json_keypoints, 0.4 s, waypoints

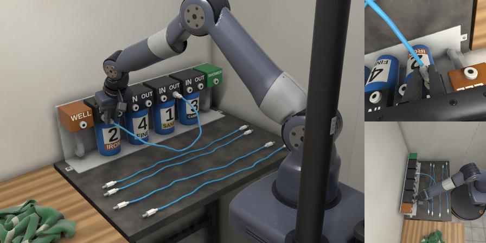R 687 186 973, 41 0 -91, 0 100 0, 14. Base. Camera -456 759 1557, 72 -54 -43, -62 -79 -4
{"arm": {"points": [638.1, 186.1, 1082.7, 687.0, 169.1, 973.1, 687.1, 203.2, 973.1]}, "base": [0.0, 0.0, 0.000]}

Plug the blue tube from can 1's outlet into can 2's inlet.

{"arm": {"points": [650.9, 187.4, 1082.7, 699.8, 176.3, 973.2, 699.8, 196.3, 973.0]}, "base": [-0.1, 0.1, 0.000]}
